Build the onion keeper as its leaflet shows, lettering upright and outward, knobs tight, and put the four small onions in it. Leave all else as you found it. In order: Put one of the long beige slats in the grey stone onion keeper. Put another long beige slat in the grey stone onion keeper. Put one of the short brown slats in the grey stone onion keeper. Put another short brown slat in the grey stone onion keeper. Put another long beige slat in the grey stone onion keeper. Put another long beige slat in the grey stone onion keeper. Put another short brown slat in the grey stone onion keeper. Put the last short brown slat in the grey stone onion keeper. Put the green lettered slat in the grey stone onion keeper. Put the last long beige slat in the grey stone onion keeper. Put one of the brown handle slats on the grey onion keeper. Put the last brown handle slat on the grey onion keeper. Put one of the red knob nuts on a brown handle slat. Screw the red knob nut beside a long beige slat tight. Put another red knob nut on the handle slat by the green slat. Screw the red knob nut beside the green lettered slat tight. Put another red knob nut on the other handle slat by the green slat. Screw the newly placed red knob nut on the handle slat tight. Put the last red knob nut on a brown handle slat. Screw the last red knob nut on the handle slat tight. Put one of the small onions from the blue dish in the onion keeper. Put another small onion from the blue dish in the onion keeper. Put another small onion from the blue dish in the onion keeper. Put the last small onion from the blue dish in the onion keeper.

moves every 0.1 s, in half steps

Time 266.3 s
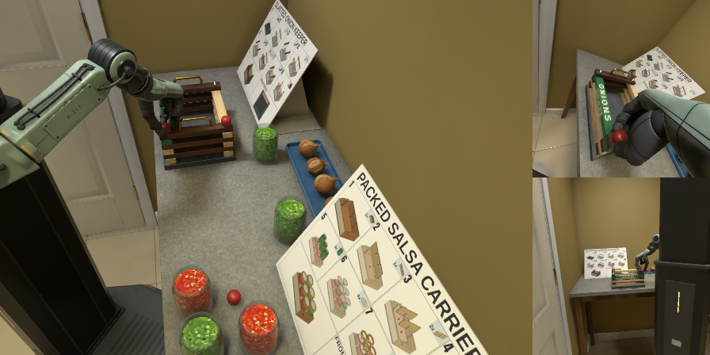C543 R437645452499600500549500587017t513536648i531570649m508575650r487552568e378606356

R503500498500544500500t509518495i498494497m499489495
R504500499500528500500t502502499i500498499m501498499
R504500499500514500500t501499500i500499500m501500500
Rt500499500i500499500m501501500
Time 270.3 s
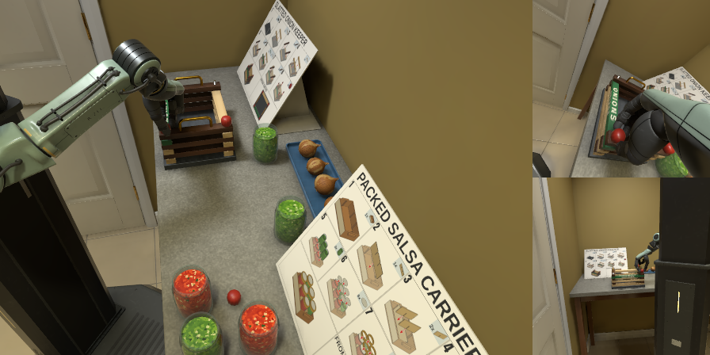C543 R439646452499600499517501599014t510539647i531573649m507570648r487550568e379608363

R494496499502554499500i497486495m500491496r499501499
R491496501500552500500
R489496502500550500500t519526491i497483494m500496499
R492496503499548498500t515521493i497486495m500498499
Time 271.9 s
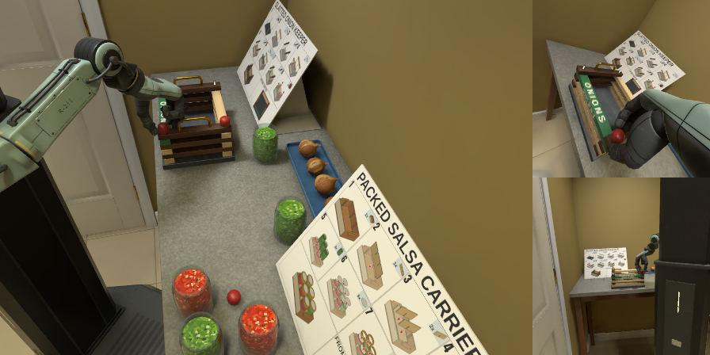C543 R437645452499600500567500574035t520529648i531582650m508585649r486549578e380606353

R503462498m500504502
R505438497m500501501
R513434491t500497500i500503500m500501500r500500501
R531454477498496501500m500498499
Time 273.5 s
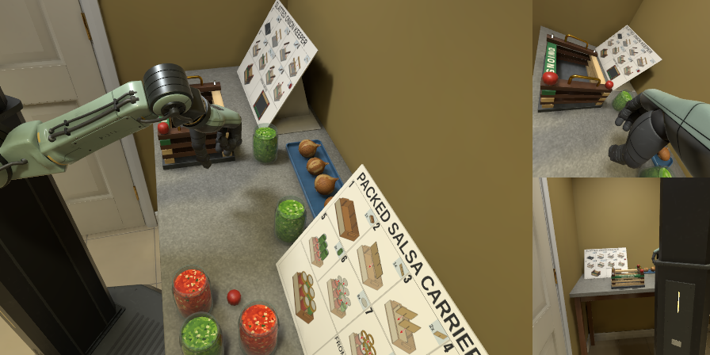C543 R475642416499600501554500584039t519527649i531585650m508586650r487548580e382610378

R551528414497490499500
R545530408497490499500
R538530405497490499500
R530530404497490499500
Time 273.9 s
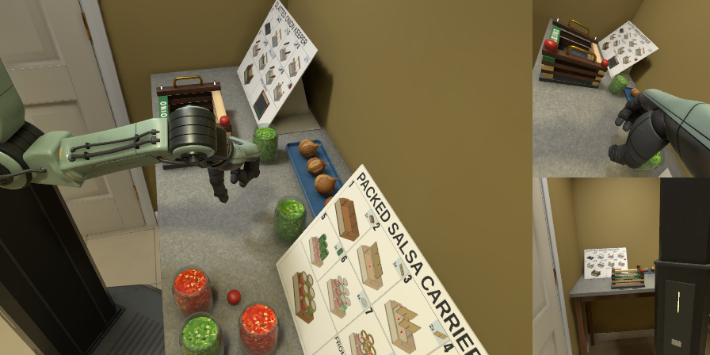C543 R485648396500600501547499588039t519527649i531585650m508586650r487548580e393611379

R521530402497490499500
R514528402498490501500
R510528400497490502500
R505528399496490501500
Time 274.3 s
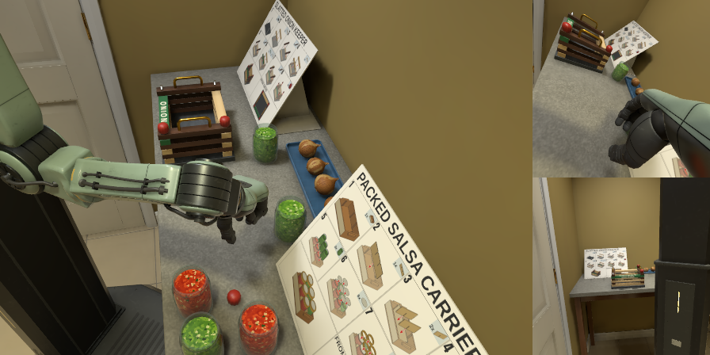C543 R489655373500600501540499592039t519527649i531585650m508586650r487548580e403610376

R499530400496490501500
R493530406497492502500
R489530418497492502500
R494526447
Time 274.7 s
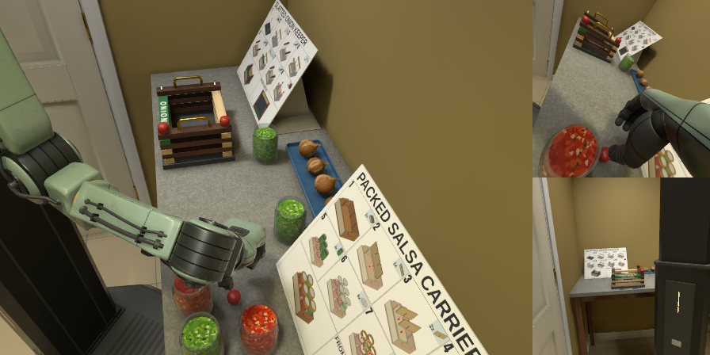C543 R488661353500600501534499594039t519527649i531585650m508586650r487548580e411609369

R497520473
R499510491
R500502500
hold
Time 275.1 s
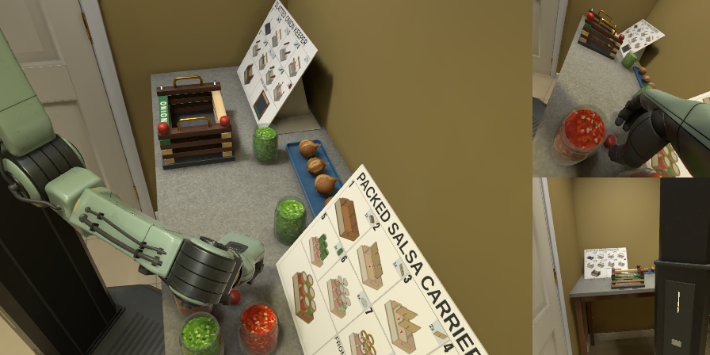C543 R487664349500600500533500594039t519527649i531585650m508586650r487548580e412609367

R500500500500498500500
hold
R500500500
R500502500
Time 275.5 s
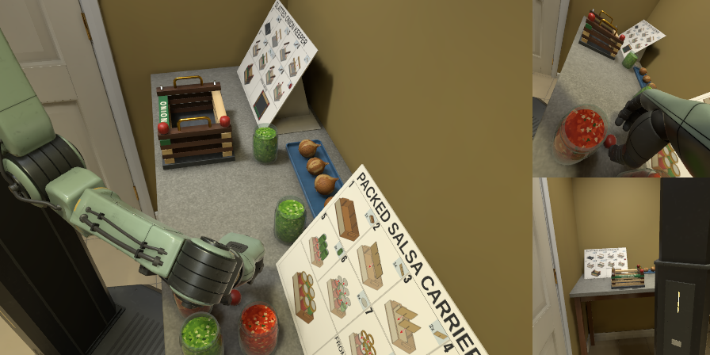C543 R487664349500600500532500595039t519527649i531585650m508586650r487548580e412609367

R500514500500502500500
R500528500
R500536500
R502536499
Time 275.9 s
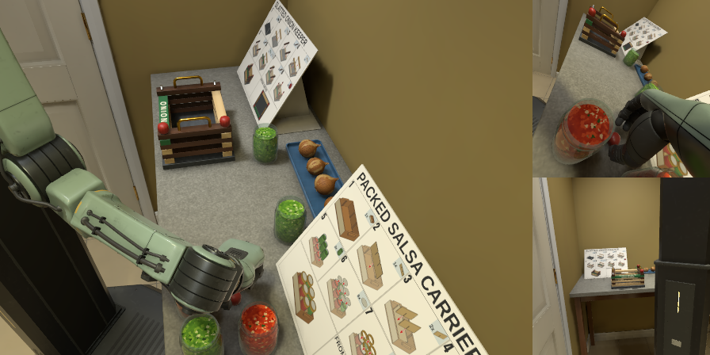C543 R487668349500600500533500594039t519527649i531585650m508586650r487548580e412609367

R502530499
R500520500
R500510500
hold
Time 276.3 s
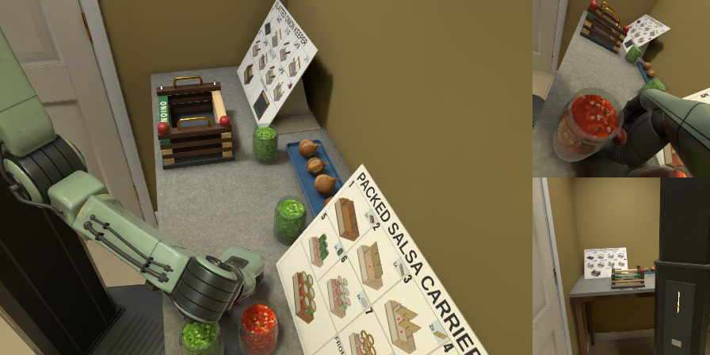C543 R488674349500600500533500594039t519527649i531585650m508586650r487548580e412608367

hold
Rt500503500i500498500m500498500
Rt500506500i500495500m500495500
Rt500506500i500495500m500492500
Rt500505500i500495500m500495500
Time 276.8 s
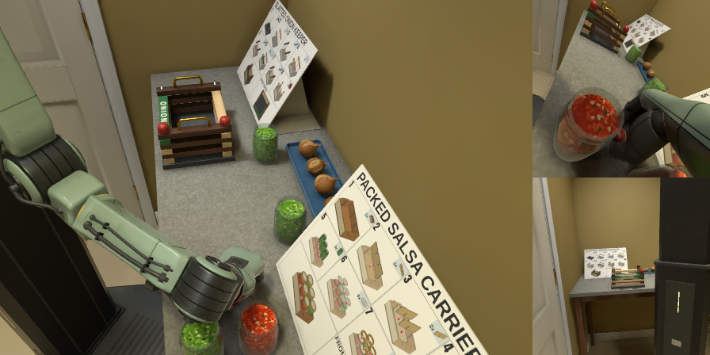C543 R488674349500600500533500594028t520533649i531580650m508579650r487548580e412608367

Rt500505500i500495500m500495500
Rt500501500i500499500m500499500
Rt501511497i499495499m500494498r500500498
Rt502525491i498488496m500488495r500500496
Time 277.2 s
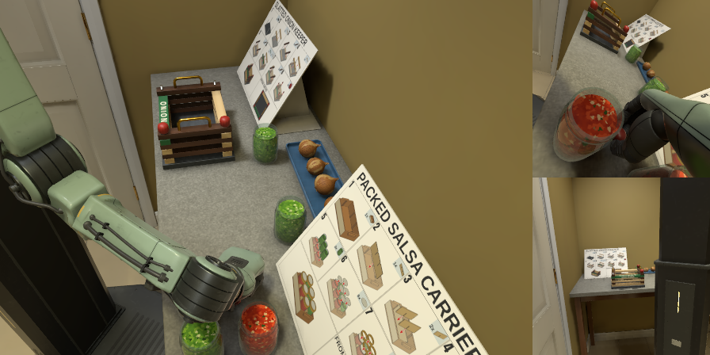C543 R488674349500600500533500594020t520537648i531577650m508576649r487549579e412608367

Rt503532487i498484494m499485493
Rt503528489i498485495m499486494r500500496
Rt503527490i498485495r500500497
Rt502526490r500500497
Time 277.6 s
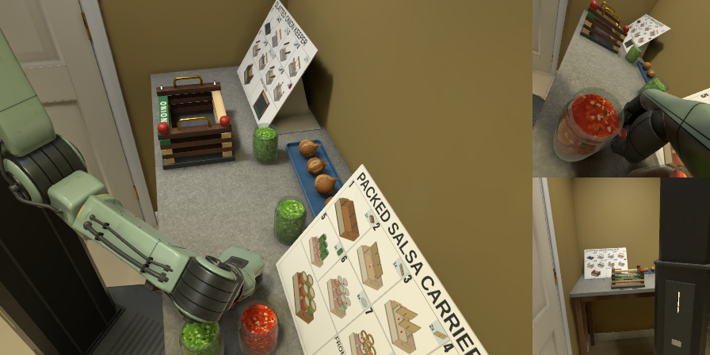C543 R488674349500600500533500594017t520539648i531577650m507575649r487549574e412608367

Rt502524491m500488495r500501497
R498496501t501521492i498487496m501490496r500501497
R498484501t501520494i498488497m501491497r500501497
R499470506t501519494m500492497r500501497
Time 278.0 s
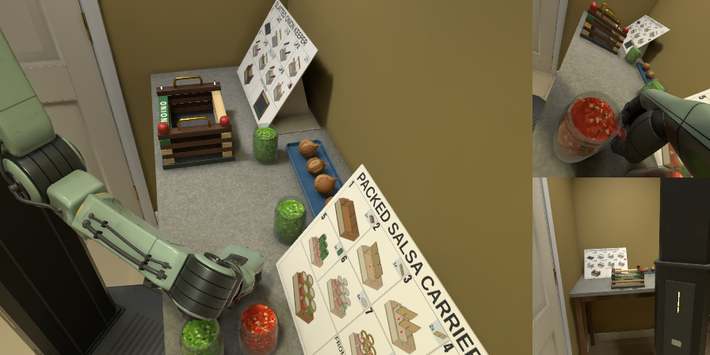C543 R487673349500600500533500594018t520539648i531577650m508575649r487550570e412609367

R495452525500496500500t501518495i498489497
R490442550500494500500t501516495i498490497m500493497r500501498
R484444573500492500500t501514496i498491497m500494498r500501499
R480448590500490500500t501512497i499493498m500495499
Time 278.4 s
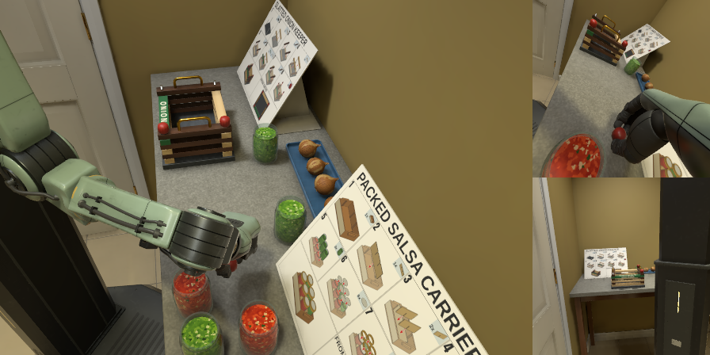C543 R485660361501600499528501596019t519538648i531576650m508575649r487551568e407610372

R479452595503488501500t501511497
R479454595503488501500t501511497m500495498
R477456596503488501500t501509497i498494498m500496498
R474458599503488501500i498495498
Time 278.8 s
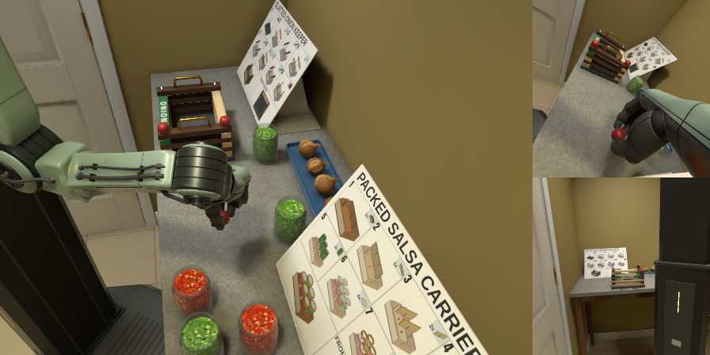C543 R480649383501600499519501598019t520537648i531576650m508575649r487551568e400611377

R472460600501490502500
R472462600503488501500t501514496i499493498m500494498
R471464601503488501500t502521493i499489496m500491496
R470466599503488501500t502524492i498487496m500489496
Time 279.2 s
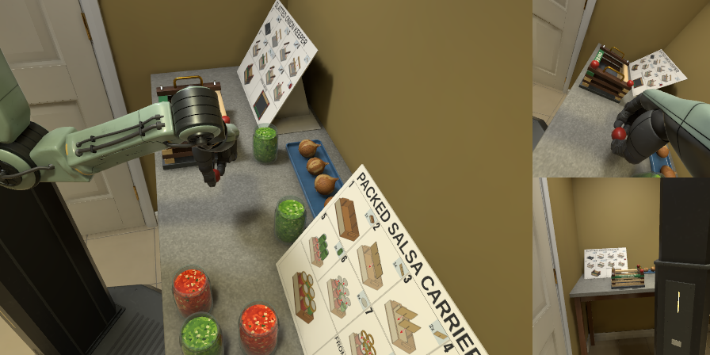C543 R474641405500600498510502599018t520538648i531576649m508575649r487551568e395611379

R467470599503488501500
R465472600503488501500
R464474601503488501500
R464476601503486501500t502522493m500490496
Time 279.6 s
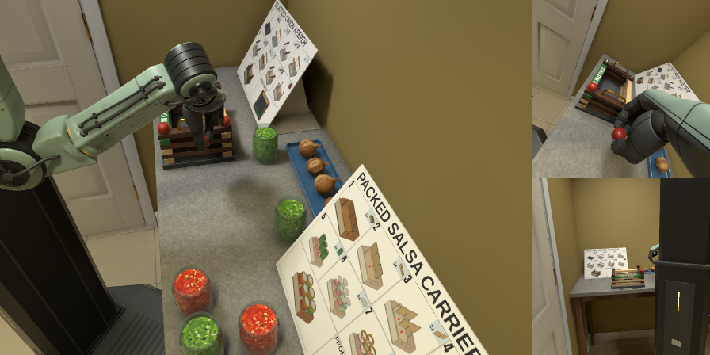C543 R466635427501600498501502600018t520538648i531576649m508575649r487551568e394611379

R462480602506486501500t502520494i498488497m500491496
R459484601506488501500t502519494i498489497
R455488599503488501500t501518495i498490497m500492497
R454490600503486501500t501516495m500493497
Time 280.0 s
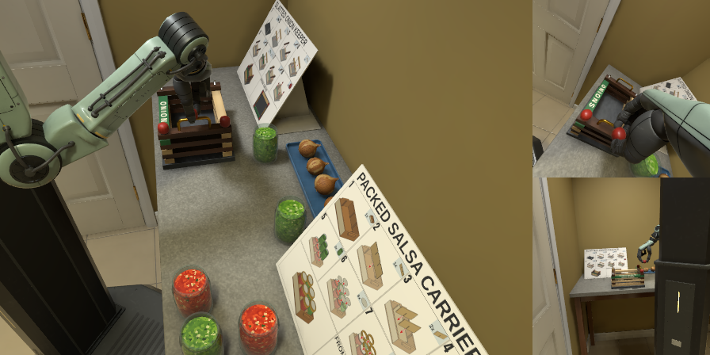C543 R457631449501600498490502600019t520538648i531576650m508575649r487551568e397611380

R454492600503486501500t501515495i499491497
R453496599503486501500t501514496i499492498m500494498
R450502598503486501500
R447506597504486502500
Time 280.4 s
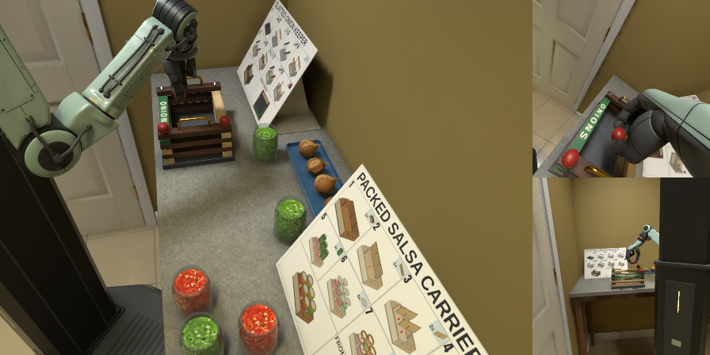C543 R447631469501600498481502598019t520538648i531576650m508575649r487551568e402610386

R446508596504488502500
R446510596503488501500t501513497i498493498m500495498
R444516592503486501500t501512497
R443520591503486501500
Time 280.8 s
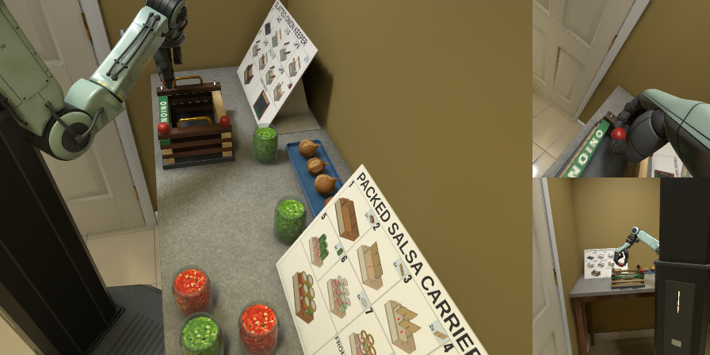C543 R433634492501600498470502595019t520537648i531576650m508575650r487551568e406609396

R446524581503488501500t501511497i499494498
R454524569503490501500t501510497m500496498
R473520542503494501500
R489516519
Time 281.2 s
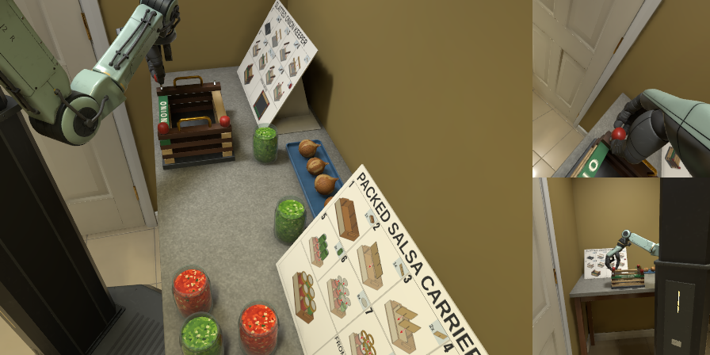C543 R425639504501600498464502593019t520537648i531576650m508575649r487551568e407607404

R497510507t501514496i499492498m500494498
Rt501517495i498491497m500493497
hold
hold
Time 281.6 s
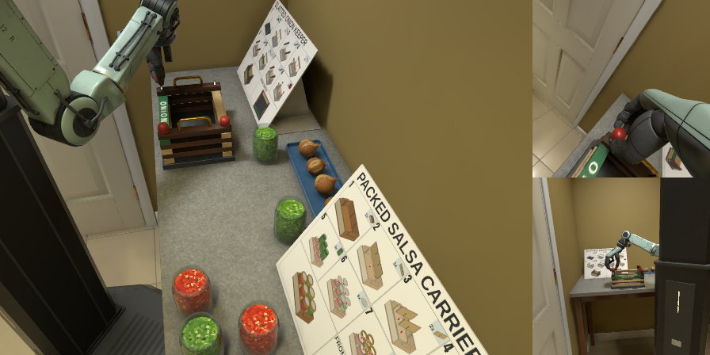C543 R425640505501600499464501593019t520538648i531576650m508575649r487551568e406607404

R501504502503498501500
R501508502t502518494i499490497m500492497
R501510502
R501508502
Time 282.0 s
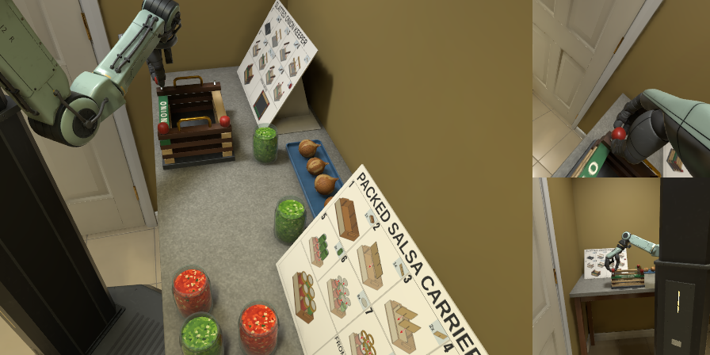C543 R425641505500600500463500593019t520538648i531576649m508575649r487551568e406607403

R500510500
R500512500
R500512500
R499510498
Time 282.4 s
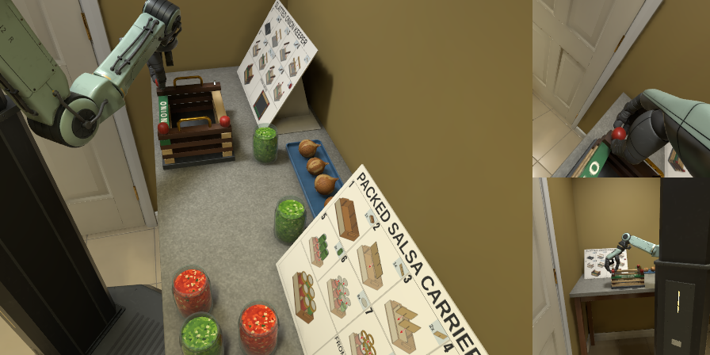C543 R425643505500600501463500593018t520538648i531576649m508575649r487551568e406607403

Rt501519494m499492497
R500506500i498489497
Rt502519494
hold
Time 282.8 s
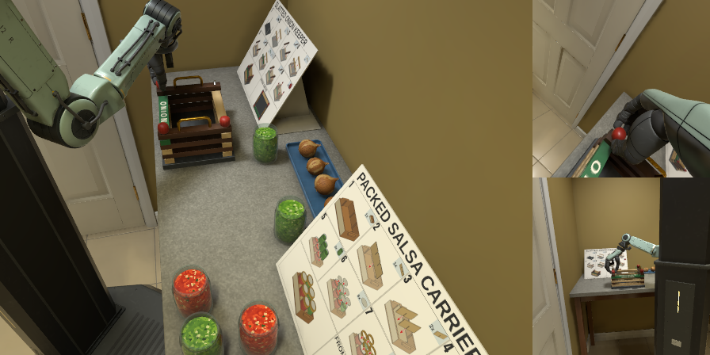C543 R425644505500600500463500593018t520538648i531576650m507575649r487551568e406607403

Rt502514496i498492498m500494498
Rt500505499i499497499m500498499
Rt500499500i500500499m500501500
Ri500501500
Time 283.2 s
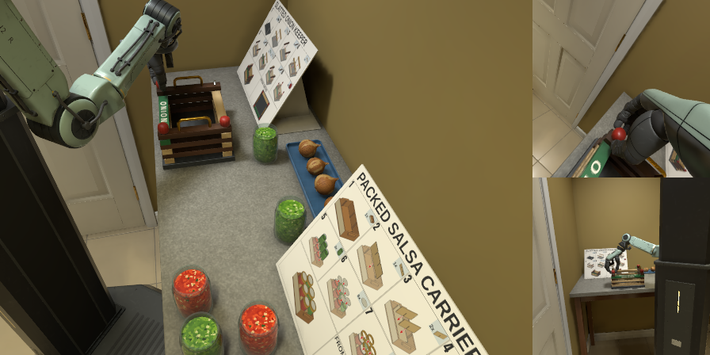C543 R425644505500600500463500593021t519536648i531577649m507576649r487551568e406607403

Rm500501500
Rt500500499i500501500m500501500
Rt500498500i500503500m500503500
Rt500494500i500506500m500506500r500499503
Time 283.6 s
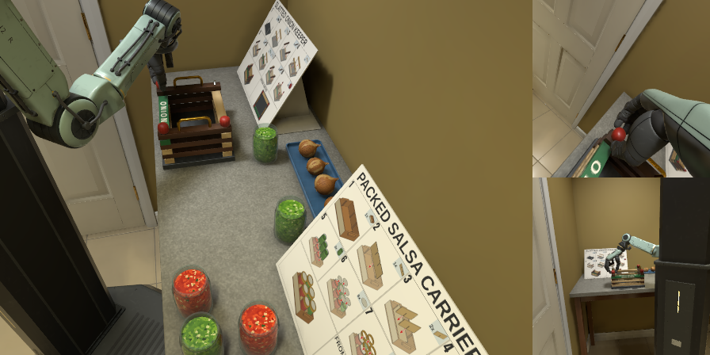C543 R425644505500600501463500593026t519534648i531580650m507579649r487551568e406607403

Rr500498507
Ri500502500r500497508
R497500502m501501500r500499507
R477498513i499500500r500500505
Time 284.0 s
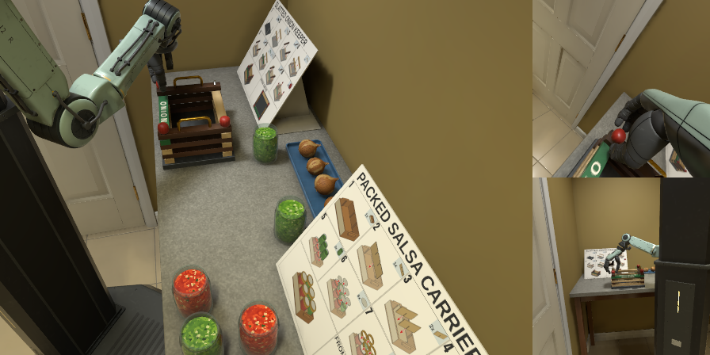C543 R424644506500600500463500593034t519530648i531583650m508583649r487549577e406607403

R460498526r500500503
R464498536
R477498542t501506500
R500498543t498509499
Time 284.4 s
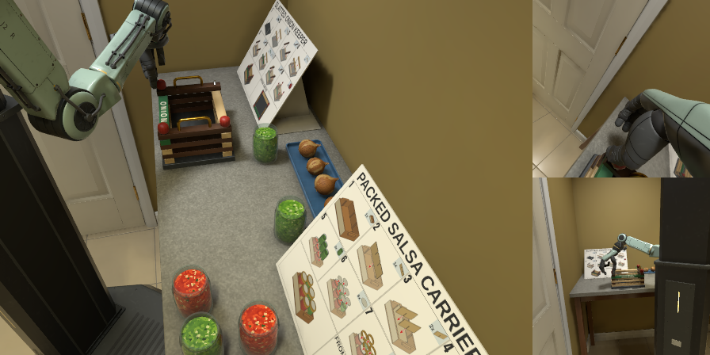C543 R418644513500600500463500593038t523526649i530583650m508583649r487548579e405606407

R520500537t496509499
R537500519t493506499
R541500497t494500500
R533500473t496497501
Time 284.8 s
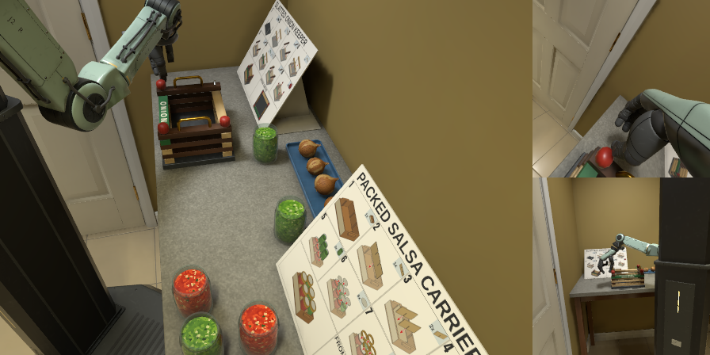C543 R425644516500600500463500593028t518536647i530583650m508583649r487548579e408604412

R520502461t498494501
R498504458t501492501
R482504462t504490502
R466504477t508491502
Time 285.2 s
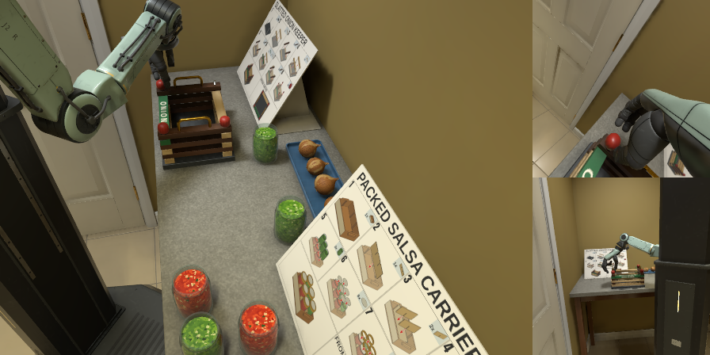C543 R424644509501600501463499593038t511526648i530583650m508583649r487548579e407606406

R457504497t511496502
R463502520t511503501
R477500537t507507500
R502500542t502508499
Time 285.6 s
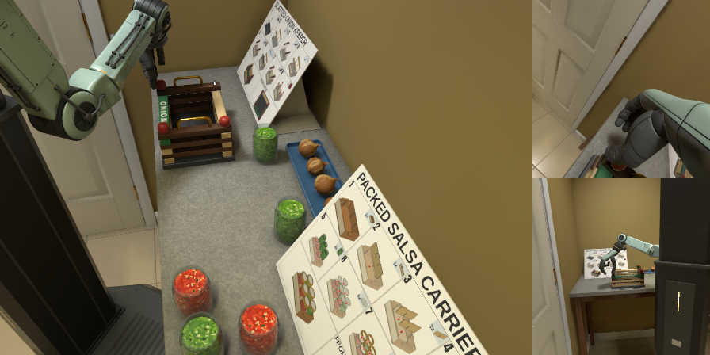C543 R418644513500600500463500593039t525525650i530583650m508583649r487548579e405606407

R520500534t498507499
R534500516t495504499
R540500495t494501499
R533502473t494497500
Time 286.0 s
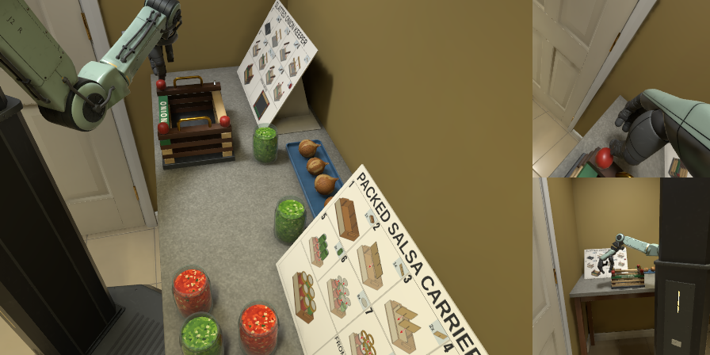C543 R424644516500600501463500593027t521537647i530583650m508583649r487548579e408604412

R521504460t496493501
R499504455t499490502
R481504457t502487502
R465506473t507488503
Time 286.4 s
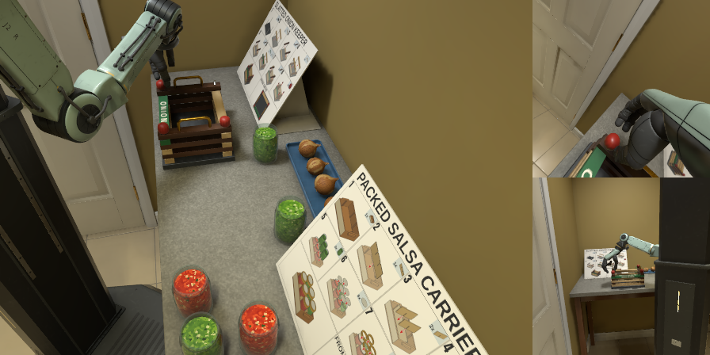C543 R425644509501600501463499593038t511526648i530583650m508583649r487548579e407606406

R456504495t511493502
R463502520t510501501
R479502538t506505500
R502502539t502507499
